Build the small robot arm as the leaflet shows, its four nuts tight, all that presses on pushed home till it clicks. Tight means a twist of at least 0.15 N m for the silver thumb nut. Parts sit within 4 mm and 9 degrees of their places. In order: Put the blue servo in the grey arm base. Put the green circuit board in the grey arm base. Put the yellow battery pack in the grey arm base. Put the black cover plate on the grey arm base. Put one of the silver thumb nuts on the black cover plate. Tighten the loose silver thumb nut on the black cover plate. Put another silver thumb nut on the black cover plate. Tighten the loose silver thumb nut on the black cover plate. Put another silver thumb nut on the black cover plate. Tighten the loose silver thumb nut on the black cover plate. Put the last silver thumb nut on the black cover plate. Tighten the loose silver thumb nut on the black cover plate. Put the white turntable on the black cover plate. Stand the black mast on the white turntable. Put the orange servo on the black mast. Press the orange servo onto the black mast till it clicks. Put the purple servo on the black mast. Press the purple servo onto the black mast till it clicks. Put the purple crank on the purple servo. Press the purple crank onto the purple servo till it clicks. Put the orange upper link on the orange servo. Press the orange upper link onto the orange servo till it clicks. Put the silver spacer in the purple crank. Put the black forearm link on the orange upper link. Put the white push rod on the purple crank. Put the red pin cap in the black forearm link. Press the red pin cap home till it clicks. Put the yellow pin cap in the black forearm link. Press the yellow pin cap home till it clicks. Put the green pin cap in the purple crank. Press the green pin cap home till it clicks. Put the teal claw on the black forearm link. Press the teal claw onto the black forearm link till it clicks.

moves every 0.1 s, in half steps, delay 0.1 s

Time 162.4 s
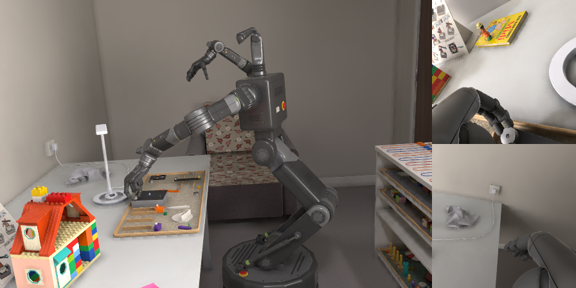C515 R467561867489591460404500528096t515488623i521606624m504606625r487607622l472604602e556562903 L400666679500600500578500562017t515468624i524436625m506437624r490458556l478458551e478583653

L501496501500518500500
L501496501500518500500
L501498501500516500500
L501496501500516500500
L501496501500516500500
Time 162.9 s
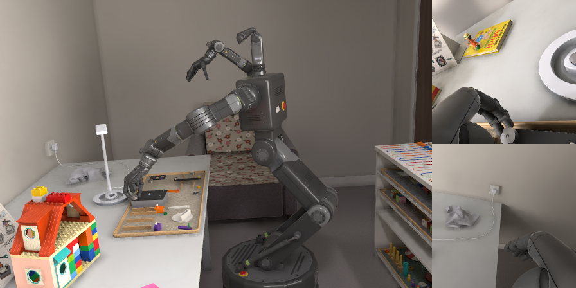C515 R467560867489591460404500528096t515488623i521606624m504606625r487607622l472604602e556562903 L400666679500600500587500549017t515468624i524436625m506437624r490458556l478458551e480582651

L501496501500518500500
L501496501501518501500
L501496501501518501500
L501496501499516501500
L500496503499516501500
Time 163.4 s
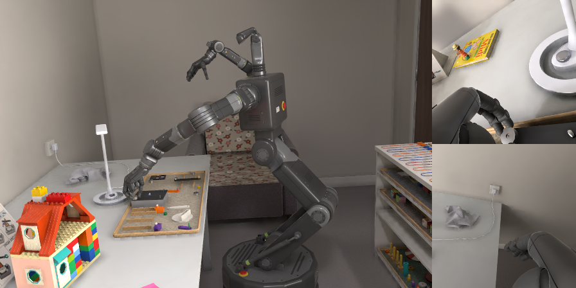C515 R467560867489591460404500528096t515488623i521606624m504606625r487607622l472604602e556562903 L400666679500600501594500535017t515468624i524436625m506437624r490458556l478458551e482580650

L500496503500518500500
L501496501500518500500
L501496501500518500500
L500496503500516500500
L500496503500514500500
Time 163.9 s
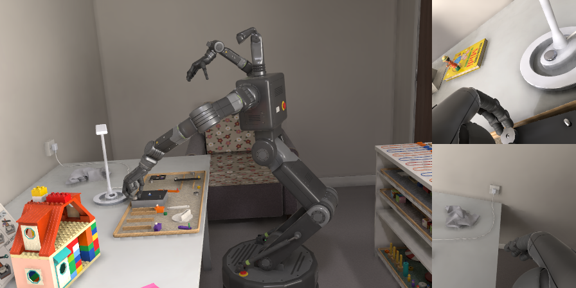C515 R467560867489591460404500528096t515488623i521606624m504606625r487607622l472604602e556562903 L400666679500600500598500522017t515468624i524436625m506437624r490458556l478458551e484579649

hold
Lt502479493i498512496m499508497r500499500
Lt502480493i499511496
Lt502478492i498513496m500509497
Lt501486495i499508497m500505498
Lt500495499i499502500m500502500
L501496501500498500500t500501500i500499500m500499500
L500498503t500501500i500498500m500499500
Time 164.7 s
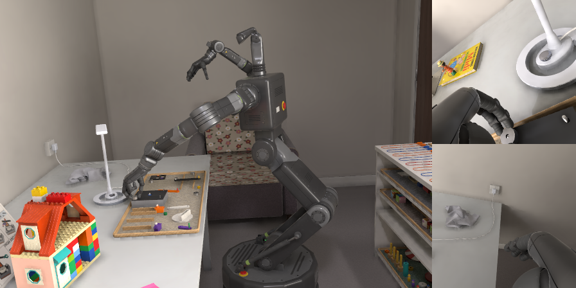C515 R467560867489591460404500528096t515488623i521606624m504606625r487607622l472604602e556562903 L400666679500600500599500516017t515469624i524436625m505437625r490457556l478458551e484579649

L500498503500492500500t500501500i500498500m500498500
L500498503500464500500t500502500i500498500m500498500
L500498503499430499500t501506500i500495500m500494500r500501501l500501501
L500498503499410499500t501507500i500495500m500494500r500500503l501502504
L500498500499406499500r500501504l500501503
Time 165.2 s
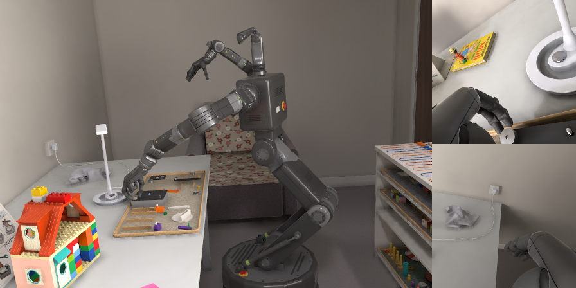C515 R468560867489591460404500528096t515488623i521606624m504606625r487607622l472604602e556562903 L400666679500600501592500540025t515473624i524432625m506433625r490457556l478458551e481581650

L500500500499406499500t500502500m501498500r500503504l501502505e446528542
L500498500499408499500r500502506l500500503
L500496500499406499500l500500503
L503498500499406499500l500500502
L501498501499406499500r500500502
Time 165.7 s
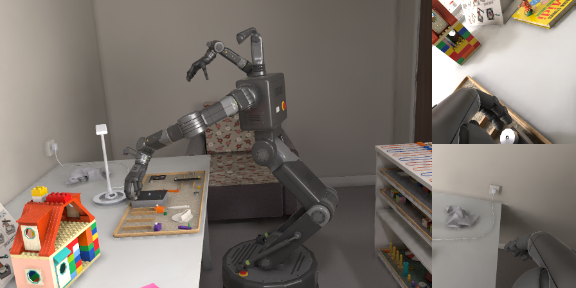C515 R467561867489591460404500528096t515488623i521606624m504606625r487607622l472604602e556563903 L399666679500600501541499591034t515478624i524429626m506428625r490460563l478460557e469589661

L501498501499412499500
L501498501499444499500l501500501
hold
L504498498500498500500
Ll500501501
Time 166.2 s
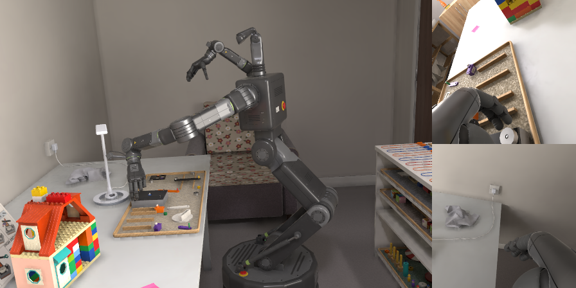C515 R467561867489591460404500528096t515488623i521606624m504606625r487607622l472604602e556563903 L399666679500600500476500597034t515478624i524429626m507428625r490460566l479460559e461594671

L503498500500500500500t500495500i500506500m500504501
hold
Lt500495500i500506500m500505500
Lt500496500i500506500m500506500
Lt500496500i500506500m500506500
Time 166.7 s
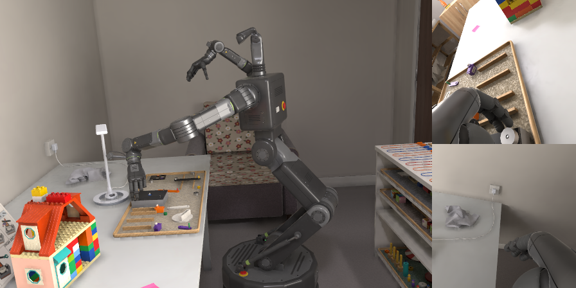C515 R467561867489591460404500528096t515488623i521606624m504606625r487607622l472604602e556563903 L399666679500600500476500597025t515473624i524435626m507432626r490460566l478461560e461594671

Lt500496500i500501500m500506500
Lt500498499i499504499m500502499
Lt501490497i499507498m499504498r500499498l501500498
Lt501487496i498509497m499506497r500500497
Lr500500497l501499497
Lt501487497m500507498r500500497
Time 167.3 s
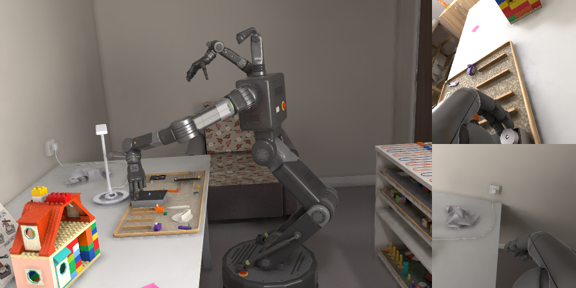C515 R467561867489591460404500528096t515488623i521606624m504606625r487607622l472604602e556563903 L399666679500600500476500597017t515470624i524438626m506437625r490460563l479461557e461594671

Lr500500497l501500497
Lr500500497l500500498
hold
Lt502487496i499509498m500507497r500499497l500500498
L501496501500502500500m500506497l500499498
L501496501500514500500t501488496r500499498l500499498
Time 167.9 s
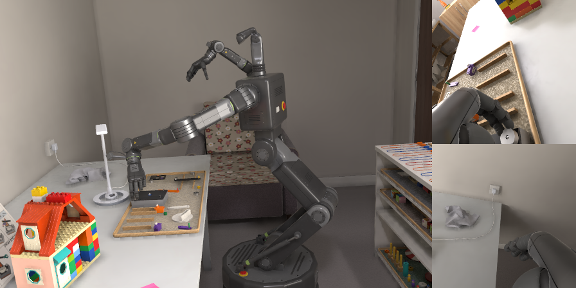C515 R467561867489591460404500528096t515488623i521606624m504606625r487607622l472604602e556563903 L399666679500600500476500597017t515470624i524438626m506438626r490459559l479460554e461594671

L501498501500528500500r500499498l500499498
L501498501501536501500
L501496501501538501500e519484474
L501496501500538500500t501488497r499499499l500499499
L501496501500538500500
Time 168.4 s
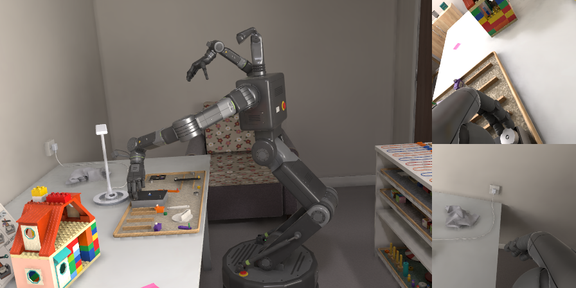C515 R467560867489591460404500528096t515488623i521606624m504606625r487607622l472604602e556562903 L399666679500600501502499600017t515470624i524438626m506438625r490458556l478459551e464592667

L501498501500538500500r500498499
L501496501501538501500r500499500
L501496501501538501500
L501498501500538500500
L501498501500538500500
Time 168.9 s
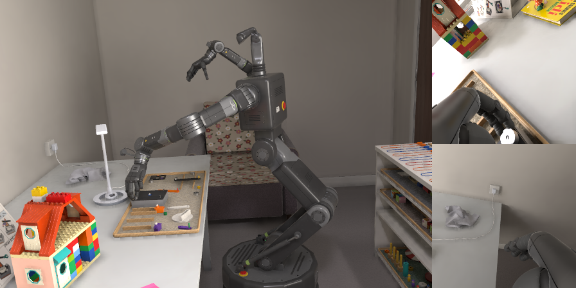C515 R467561867489591460404500528096t515488623i521606624m504606625r487607622l472604602e556562903 L399666679500600501536499593017t516470624i524438626m506438625r490457556l478458551e469589661

L501498501500538500500
L501498501501538501500
L501498501501538501500
L501498501500538500500
L501496501500538500500t500487496i498509497
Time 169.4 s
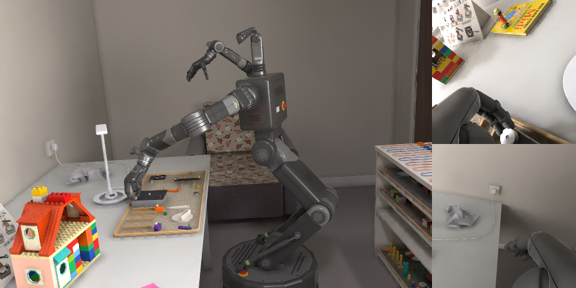C515 R467561867489591460404500528096t515488623i521606624m504606625r487607622l472604602e556562903 L399666679500600501565500576017t516470624i524438626m506438625r490457556l478458551e474586656

L501496501500538500500
L501496501501538501500
L501496501501538501500
L501496501500538500500i499508497
L501496501500538500500
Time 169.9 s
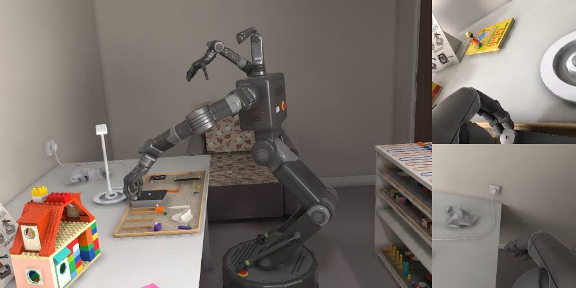C515 R467561867489591460404500528096t515488623i521606624m504606625r487607622l472604602e556562903 L399666679500600501586500550017t515470624i524438626m506438625r490457556l478458551e479583652

L501496501500536500500
L501496501501536501500
L501496501501538501500
L501496501500538500500
L501496501500538500500
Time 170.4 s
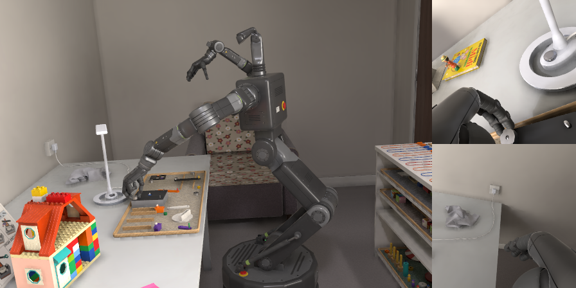C515 R467560867489591460404500528096t515488623i521606624m504606625r487607622l472604602e556562903 L399666679500600501598500519017t515470624i524438626m506438625r490457556l478458551e483580649

L501496501500538500500
L501496501501536501500
L501496501501522501500
L501496501499508501500
hold
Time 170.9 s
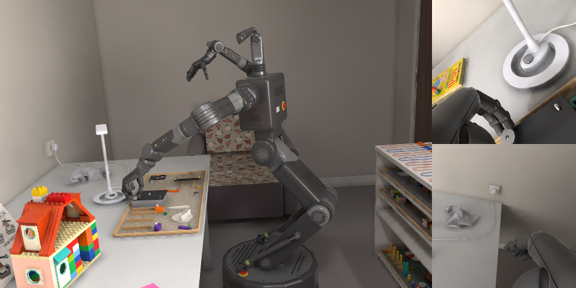C515 R467560867489591460404500528096t515488623i521606624m504606625r487607622l472604602e556562903 L399666679500600501600500493017t515470624i524438626m506438625r490457556l478458551e485578648

hold
Lt500491497i499506498m500504498
Lt500497499i499502499m500501499
L500496503500498500500t500501500i500499500m500499500
L502496504500494500500t500501500i500499500m500499500
L503496503500470500500t500501500i500498500m500498500
L503498503500444500500t500502500i500497500m500498500
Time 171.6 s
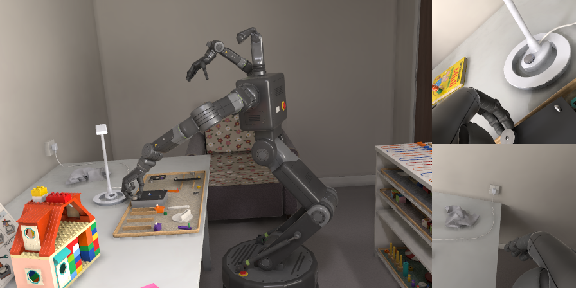C515 R467560867489591460404500528096t515488623i521606624m504606625r487607622l472604602e556562903 L399666679500600500600500496021t515472624i524437626m506436625r490457556l478458551e485578648

L501498501500426500500t500505500i500493500m500494500r500501501l500501501
L500498500500418500500t500505500i500493500m500493500r500501502
L500498500499412499500r500502506l501502505e457524528
L499498501499410499500i499498500m500498500r500501504l501501504
L499496501499412499500l501501506
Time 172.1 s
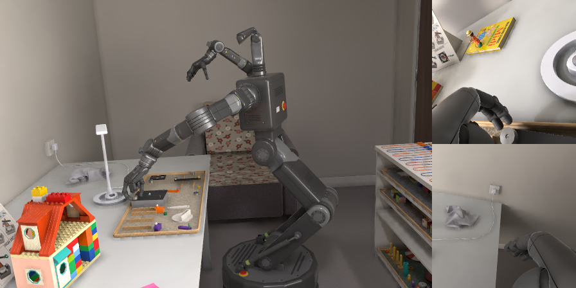C515 R467561867489591460404500528096t515488623i521606624m504606625r487607622l472604602e556563903 L400666679500600501580500560034t515477624i524429626m506428625r490459560l478460554e479582652

L501498501499412499500r500502503
L501498501499412499500r500502503l501501503
L501500501499410499500r500501503l500500502
L501500501500410497500e449522556
L501498501501410499500r500499502
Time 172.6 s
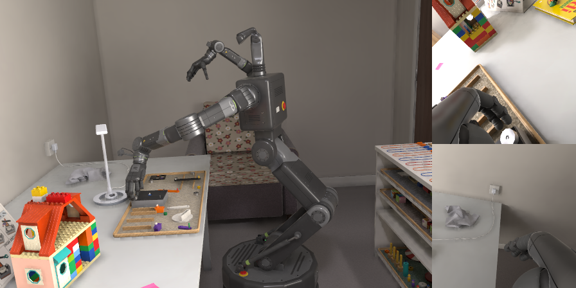C515 R467561867489591460404500528096t515488623i521606624m504606625r487607622l472604602e556563903 L399666679500600500514500599034t515477624i523429626m506428625r490461564l479461559e467590663

L501496501500434500500
L504498501499468499500
L503498500
L501498499500500500500
hold
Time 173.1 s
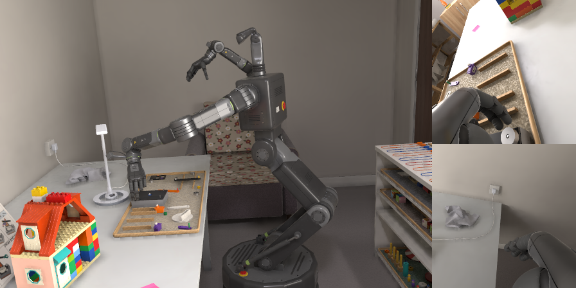C515 R467561867489591460404500528096t515488623i521606624m504606625r487607622l472604602e556563903 L399666679500600500476500597034t515477624i523429626m506428625r490460566l478461560e460593671

Li500501500m500501500
Lt500496500i500506500m500505500
Lm500505500
Lt500496500i500506500m500505500
Lt500497500i500506500m500505500
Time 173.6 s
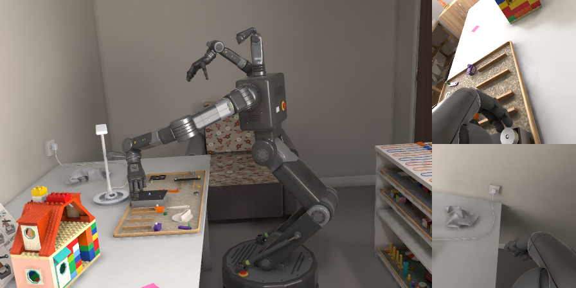C515 R467561867489591460404500528096t515488623i521606624m504606625r487607622l472604602e556563903 L399666679500600500476500597026t515474624i523434626m506433625r490460566l478461560e460593671

Lt500497500i500506500m500505500
Lt500497501i500501500m500505500
Lt500496500i500500499m500501499
Lt500496499i499506499m500502499
Lt501490496i499510497m500505497r500500497l501500497
Lt501489496i499511497m500507497
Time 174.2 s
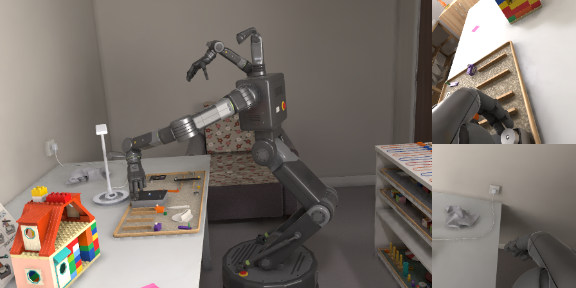C515 R467561867489591460404500528096t515488623i521606624m504606625r487607622l472604602e556563903 L399666679500600500476500597020t515471625i524436626m506436626r490460566l478461560e461593671

Lt501488496m500507497r500500497
Lt501486496r500500497l501500497
hold
Lt501485496i498510497m499507498r500500497
Lt501484495i497511496m499508497r500499497l500500498
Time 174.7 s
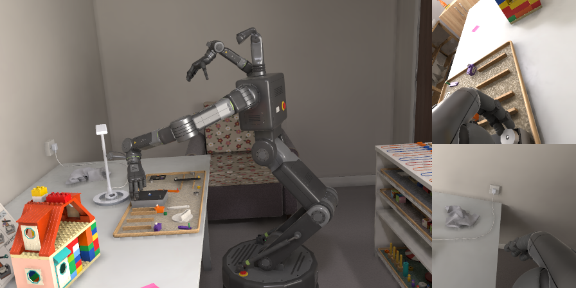C515 R467561867489591460404500528096t515488623i521606624m504606625r487607622l472604602e556563903 L399666679500600500476500597017t515470624i525438626m506438625r490460561l479461555e461593671

L501496501500504500500l500500498
L503496503500516500500r500499498l500500498
L503496503500530500500r499499498l500499498
L503496503500538500500
L503496503501540501500
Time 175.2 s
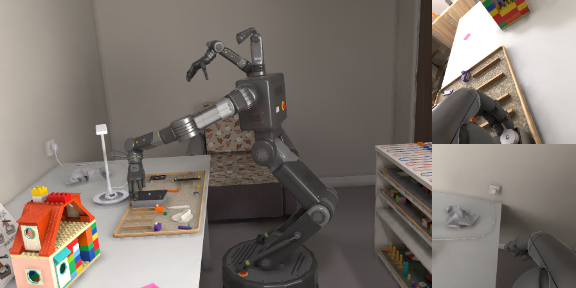C515 R467561867489591460404500528096t515488623i521606624m504606625r487607622l472604602e556563903 L399666679500600500490500599017t516470624i524438626m506438625r490459557l479460552e462593669

L501496501501538501500r500498499l500499499
L501496501500538500500
L503496503500538500500
L503496503500540500500
L501496501501540501500
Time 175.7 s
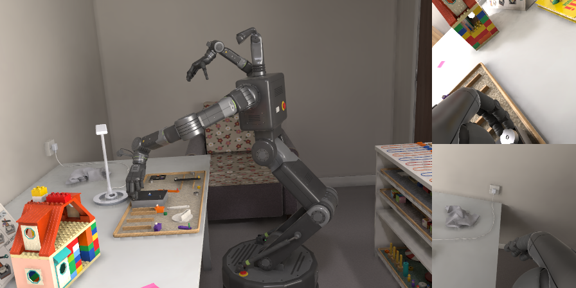C515 R467561867489591460404500528096t515488623i521606624m504606625r487607622l472604602e556563903 L399666679500600500523500597017t516470624i524438626m506438625r490457556l478459551e467590663

L501496501501538501500
L503496503500538500500t498484495
L500496503500538500500
L500496503500538500500
L501496501501536501500
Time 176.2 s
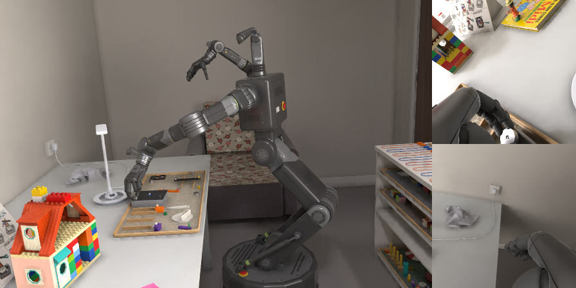C515 R467561867489591460404500528096t515488623i521606624m504606625r487607622l472604602e556563903 L399666679501600500554499584017t517470624i523438626m505438625r490457556l478459551e472587658

L503496503501528501500
L503496503500520500500t496484495
L503496503500514500500
L501496501500512500500
L501496501500512500500
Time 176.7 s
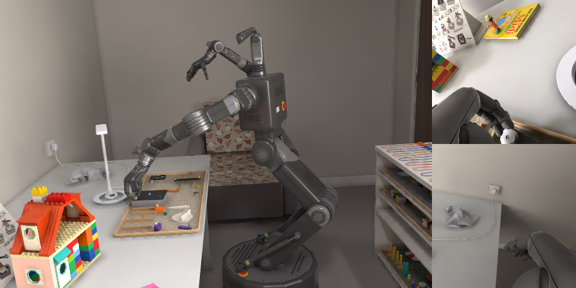C515 R467561867489591460404500528096t515488623i521606624m504606625r487607622l472604602e556563903 L399666679500600500570499571016t516470624i523438626m505439625r490457556l478459551e476585655

L501496501500514500500
L501496501501524501500
L501496501501532501500
L503496503499526501500t497484495m501506498
L503496503499518501500
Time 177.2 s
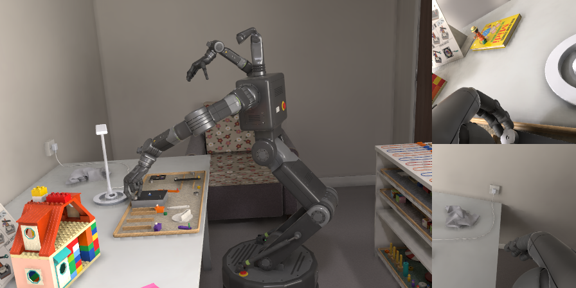C515 R467560867489591460404500528096t515488623i521606624m504606625r487607622l472604602e556563903 L399666679500600501582499557016t516470624i523438626m505439625r490457556l478459551e479583652

L500496503500514500500
L501496501500514500500
L501496501500496500500
hold
hold
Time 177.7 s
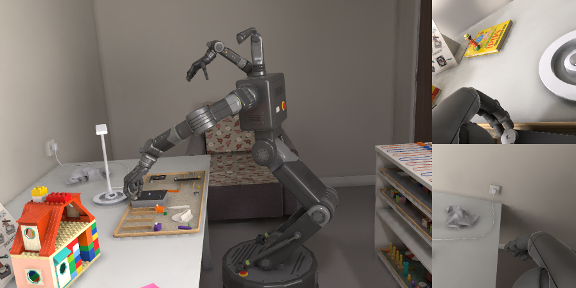C515 R467560867489591460404500528096t515488623i521606624m504606625r487607622l472604602e556563903 L399666679500600500586500551017t516470624i523438626m506439625r490457556l478459551e480582651

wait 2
Lt498490497i499507498m500504498
L501498501499500501500t500498500i500501500m500501500
L503498503t500501500i500499500m500499500
L503498503500496500500t500501500i500498500m500498500
L503498503500482500500t500502500i500498500m500498500
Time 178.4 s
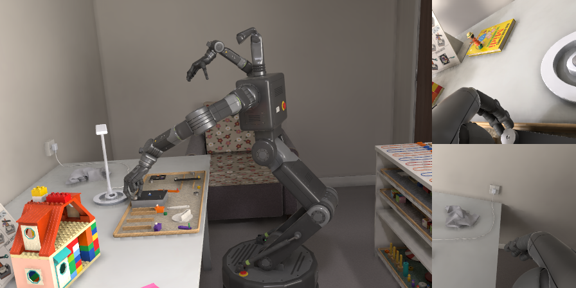C515 R467560867489591460404500528096t515488623i521606624m504606625r487607622l472604602e556563903 L399666679499600500585501553019t516471624i524437626m506438625r490457556l478459551e479583652

L501498501500472500500t500503500i500498500m500498500
L501498501500478500500t500507500i500492499m500492500r500502502l500501501
Lt500505500m500491499r500501504l500501503
Li500496500m500495500r500503505l501502506
Lr500501506
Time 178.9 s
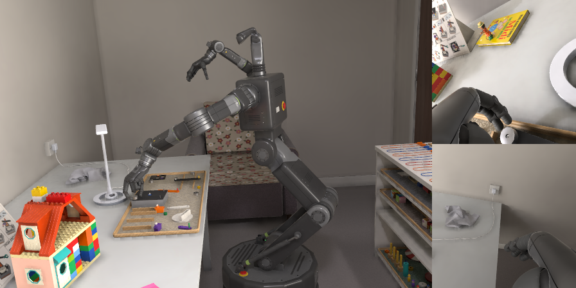C515 R467561867489591460404500528096t515488623i521606624m504606625r487607622l472604602e556563903 L400666679500600500576500565034t515477624i524428625m506428625r490458559l478460553e477584653

L500498500t500495500i500505500m500504500r500501506l501501506
Li500506500m500505500
Li500506500m500505500l500500502
Lt500497500i500506500m500505500r500500501
Lt500497500i500506500m500505500
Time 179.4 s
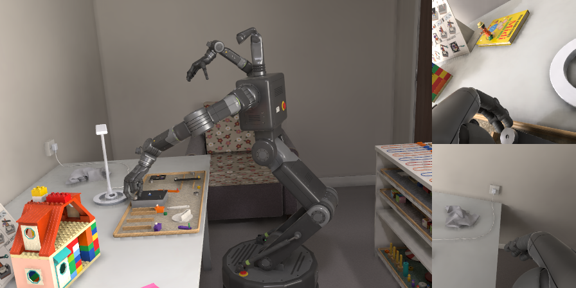C515 R467561867489591460404500528096t515488623i521606624m504606625r487607622l472604602e556563903 L400666679500600500576500565024t515473624i524434626m506433625r490460566l479461560e477584653

Li500506500m500505500
Lt499497500i500501499m500505500
Lt500495499i499505498m500502499
Lt501485496i498510497m500506497r500499498l500499498
Lt502481493i498512496m500509495r500500497l501500497
Lt502482494r500500497l501499497
Lt502481494i498512496m499510496r500500497l501499497
Lr500500497
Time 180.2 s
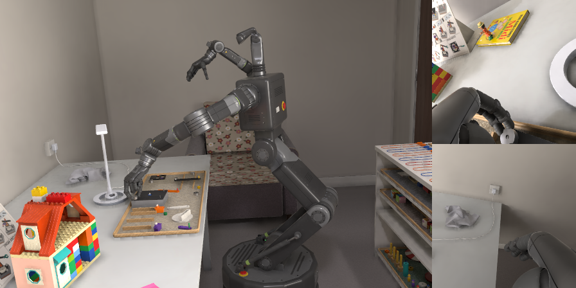C515 R467561867489591460404500528096t515488623i521606624m504606625r487607622l472604602e556563903 L399666679500600500576500565016t515469624i524438625m507438625r490460563l479460557e477584653

Lr500500497l500500498
hold
Lr500499497l500500498
L503496500500506500500
L503496500500512500500r500499498l500499498
L501498501500516500500
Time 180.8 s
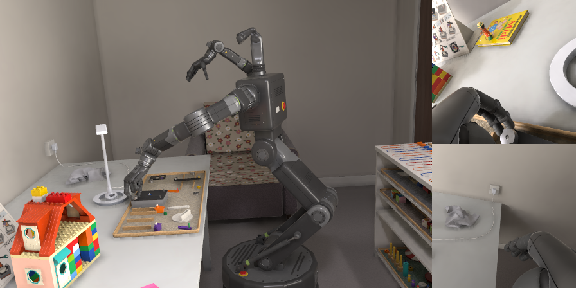C515 R467561867489591460404500528096t515488623i521606624m504606625r487607622l472604602e556563903 L399666679500600500577500564016t515469624i525438625m506438625r490459558l479460553e478584653

L501498501500518500500t502479493i497513496m500510496r499499498
L501496501500518500500t501481494i497512497m500508497l500499499
L501496501500518500500r500499499
L501498501500516500500t500480493i498514495m500509496r500499499
L501498501500516500500t500478492i498515495m500510496
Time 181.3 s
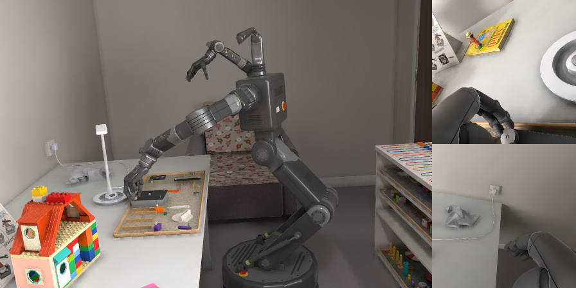C515 R467561867489591460404500528096t515488623i521606624m504606625r487607622l472604602e556563903 L400666679500600500586500551016t517469624i524438626m506438625r490458556l478458551e480583651

L501498501500518500500t500475490i497517494m500511495
L503496503500518500500t499474490m500511495
L503496503500514500500
L502498504500508500500i497518493
L502498504500506500500
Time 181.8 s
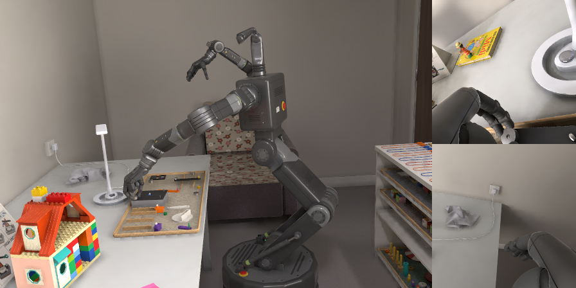C515 R467561867489591460404500528096t515488623i521606624m504606625r487607622l472604602e556563903 L400666679500600500592500539015t519469624i524437626m506439625r490457556l478458551e482581650

L502496504500506500500
L502496504500506500500t497474489
L502498504500508500500
L502496504500508500500
L503496503501506501500t496474490
